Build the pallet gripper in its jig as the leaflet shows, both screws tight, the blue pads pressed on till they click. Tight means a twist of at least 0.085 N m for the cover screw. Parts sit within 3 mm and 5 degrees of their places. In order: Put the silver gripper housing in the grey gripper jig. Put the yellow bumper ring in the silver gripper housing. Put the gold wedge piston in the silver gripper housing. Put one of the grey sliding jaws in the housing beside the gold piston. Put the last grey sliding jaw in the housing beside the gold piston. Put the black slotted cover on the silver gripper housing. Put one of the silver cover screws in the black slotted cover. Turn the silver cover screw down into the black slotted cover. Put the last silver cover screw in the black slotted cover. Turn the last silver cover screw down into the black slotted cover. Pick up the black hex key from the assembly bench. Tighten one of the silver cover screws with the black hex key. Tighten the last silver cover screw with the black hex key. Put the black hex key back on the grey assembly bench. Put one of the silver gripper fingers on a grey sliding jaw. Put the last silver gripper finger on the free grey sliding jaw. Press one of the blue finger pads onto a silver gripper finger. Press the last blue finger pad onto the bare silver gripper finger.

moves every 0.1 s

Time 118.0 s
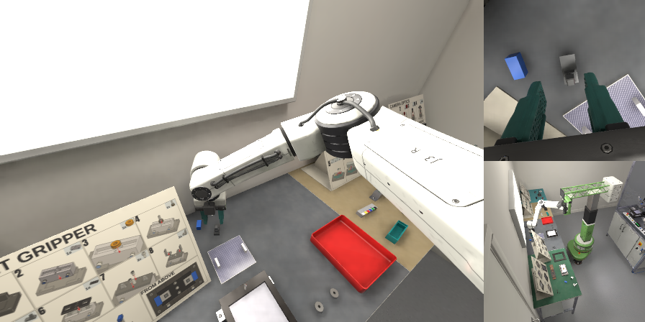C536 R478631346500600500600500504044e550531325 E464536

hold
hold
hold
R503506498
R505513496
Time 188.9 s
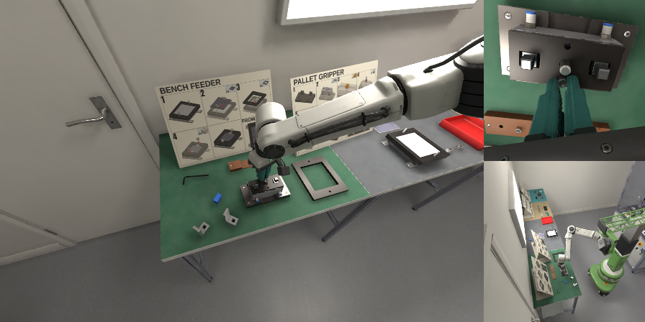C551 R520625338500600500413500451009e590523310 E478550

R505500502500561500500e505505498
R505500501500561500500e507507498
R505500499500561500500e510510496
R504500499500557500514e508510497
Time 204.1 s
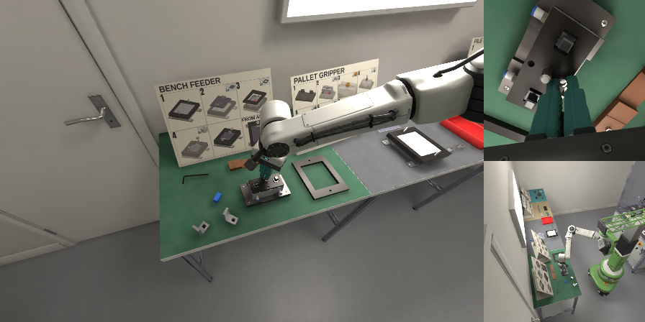C551 R523623338500600500416500554008e594525309 E478550

hold
R500499500
hold
hold
hold
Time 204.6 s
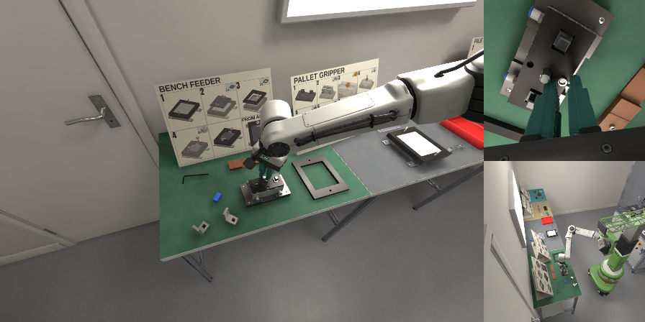C551 R523623338500600500417500556014e594525309 E478550

R498500500500475500500
R496500501500450500500e492493503
R496500501500440500500e489491504
R496499500501440500500e491490503
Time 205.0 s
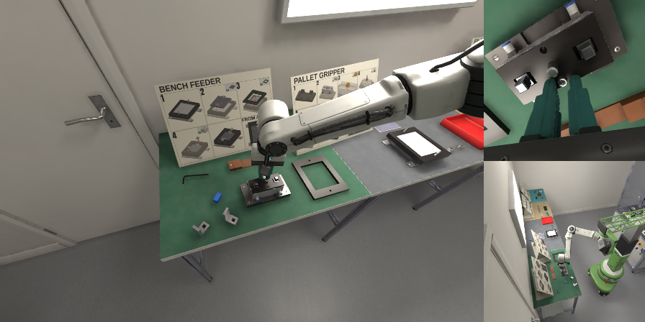C551 R521623338500600500400500492014e591523309 E478550

R496500498500439500500e494492502
R495499498500439500500e494493502
R496499497500439500500e494494502
R498500496500443500486e496495501
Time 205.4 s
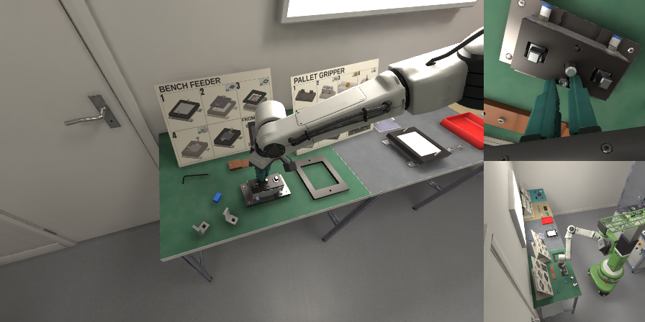C551 R520623337500600500444500417014e589520310 E478550

R498500497500464500500e496495501
hold
R500499500500498500500
hold
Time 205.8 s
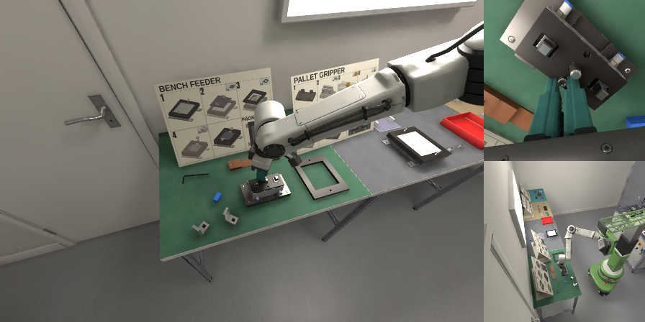C551 R519623337500600500463500407009e588519311 E478550

hold
R501499501500504500500
R502499502500525500500
R503499503500547499500
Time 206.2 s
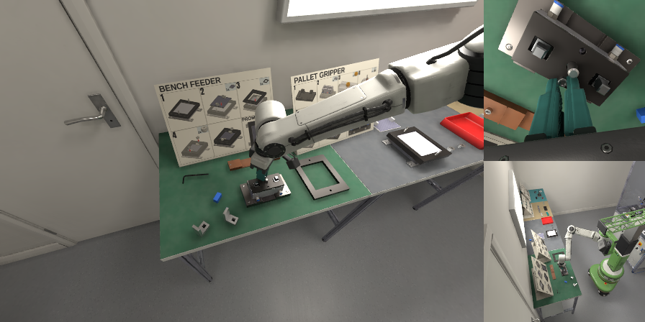C551 R519623337500600500442499419009e588520310 E478550

R504499503500558499500e504505499
R504499503500561500500e506504498
R505499502500561500500e506504498
R505499501500557499514
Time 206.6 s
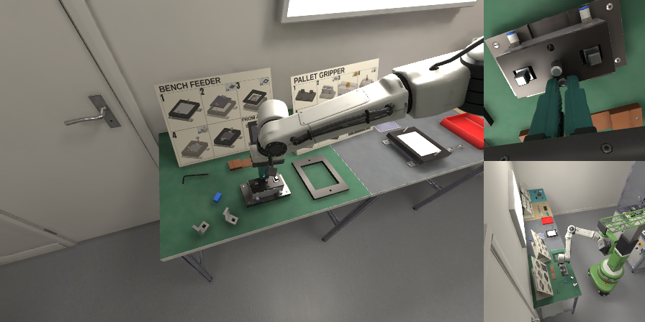C551 R521624338500600500400500493009e591523310 E478550

R503499500500537499505
hold
hold
hold
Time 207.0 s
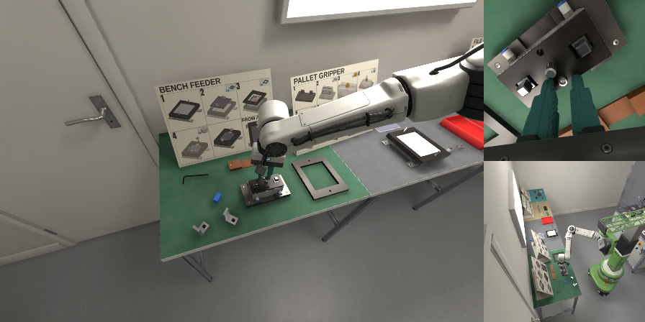C551 R522624338500600500401500515021e592524309 E478550

R500500500
hold
hold
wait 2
R500487503500499500500
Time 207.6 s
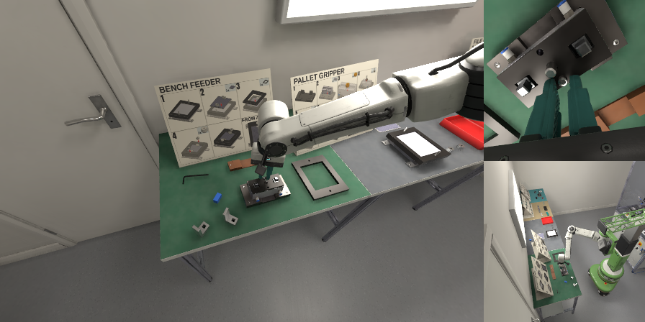C551 R522624338500600500401500515014e592524309 E478550

R501476508500497500509
R503478523500491500500e498486500
R505488538500485500500e491495503
R505495549500482500500e484503506
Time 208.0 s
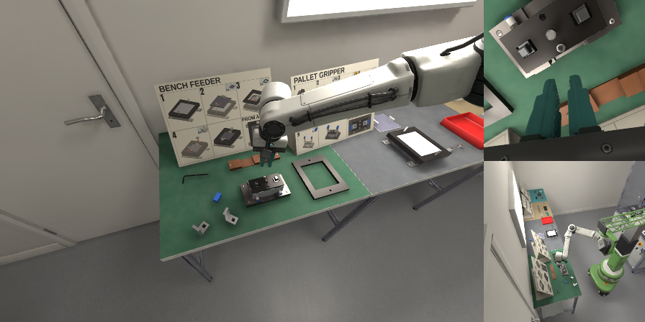C551 R523615347500600500400500502014e591519310 E478550

R506498552500480500500e481510507
R506504551500480500500e478516508
R505510545501482500500
R503519529501488500500
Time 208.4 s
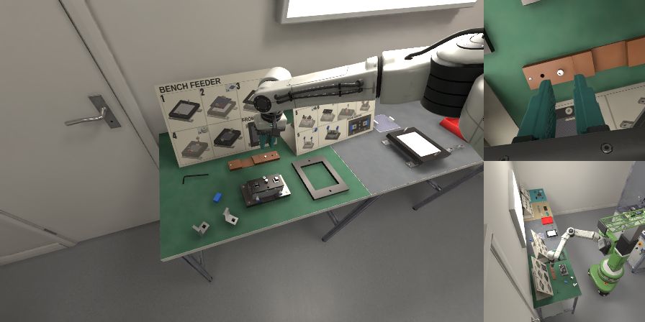C551 R525618369500600499403500474023e582526313 E478550

R502527513501494500500
R501524504
R500517501
R500509500
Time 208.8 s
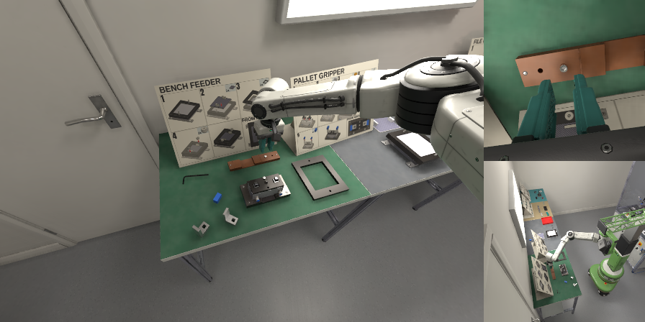C551 R525627372500600500405500469023e578534313 E478550

hold
hold
hold
R500508499e497502501
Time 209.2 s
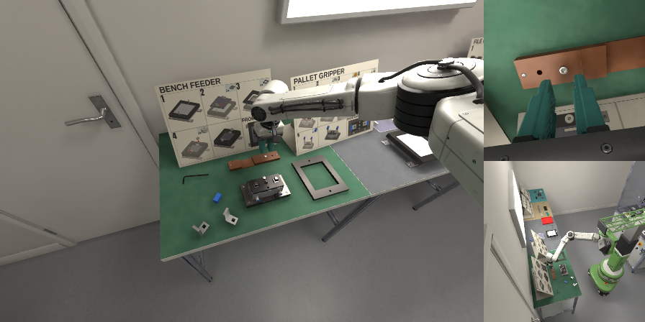C551 R525628372500600500405500469023e578535313 E478550

R500516498e495507501
R500517498
R500512499
R500507499
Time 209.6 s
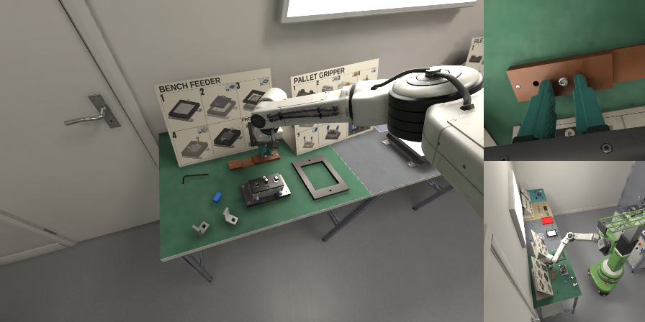C551 R525634371500600500405500469023e577537313 E478550

hold
R500501500500500500477
hold
hold
hold
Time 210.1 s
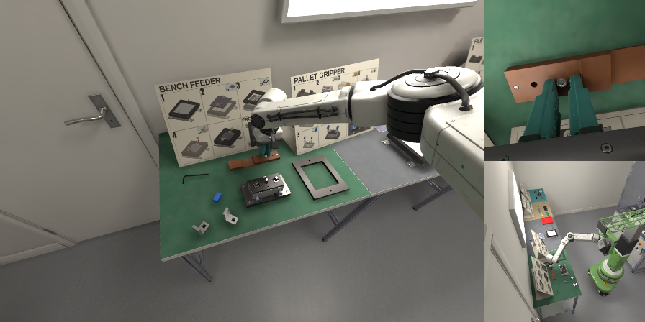C551 R525634372500600500405500469011e576538313 E478550

R501501500500500499500
hold
hold
hold
R500486500
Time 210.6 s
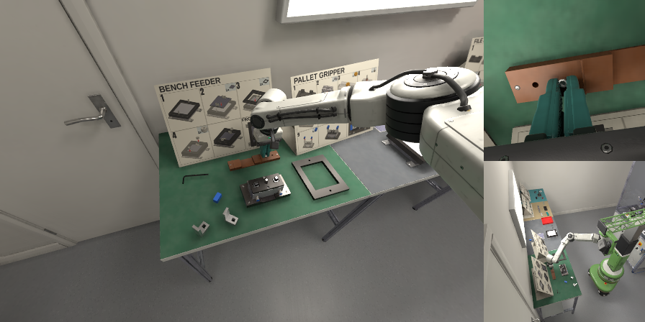C551 R525634372500600500405500469008e576538313 E478550

R500470500
R500456499500498500500e511471500
R500454498500495500500e511467499
R500461495500486500500e510474499
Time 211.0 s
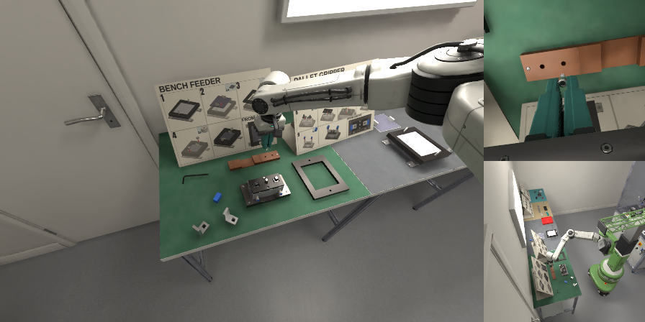C551 R525618371500600501406500466008e580527313 E478550

R500473490499477500500
R500487488499471500500
R500496487500468500500e508495498
R500500487500467500500e508494497
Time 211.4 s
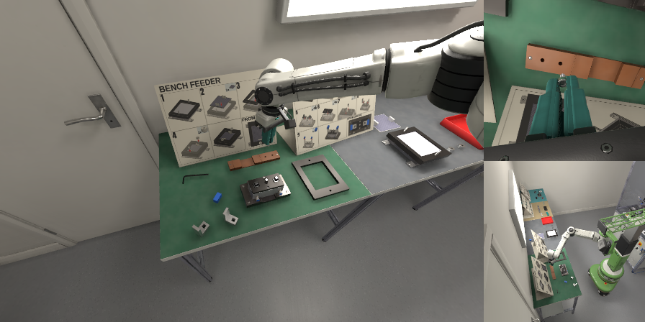C551 R525611367500600500426500432008e585522312 E478550

R500499487500467500500
R500499487500467500500
R500500487499467500500
R500500487500467500500e506497498
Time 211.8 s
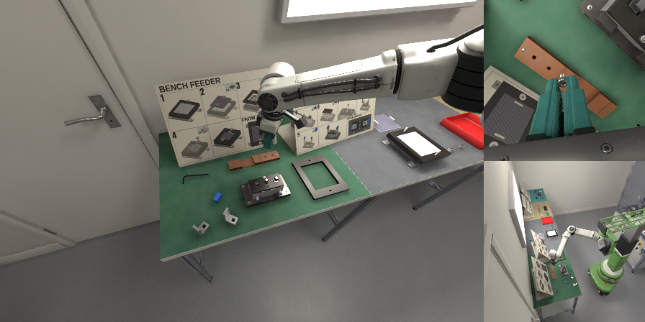C551 R525611361500600500467500406008e588522311 E478550

R500500486500467500500e506496498
R501500486500468500500e506497498
R500500487500468500500e507497497
R500500487500467500500e505497498
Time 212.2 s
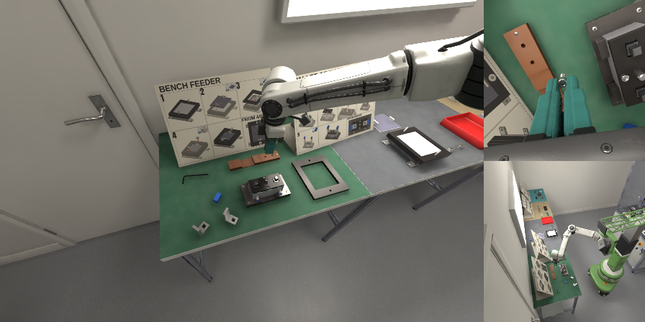C551 R525612355500600500514500401008e591520310 E478550

R500499487500467500500
R501500487500467500500
R500500487500467500500
R500499487500467500500e504495498
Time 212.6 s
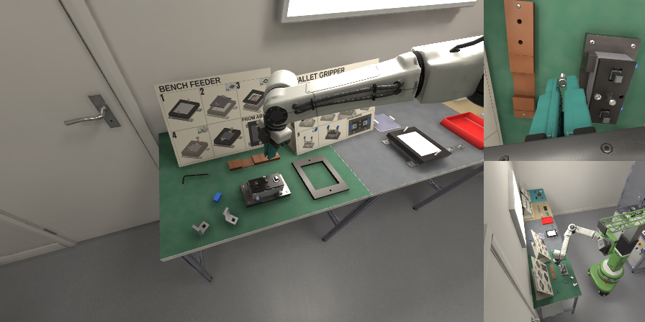C551 R526611350500600500559500420008e594520308 E478550

R500499487500467500500
R501499487499467500500
R500500487499468500500
R500500487500468500500e504496498
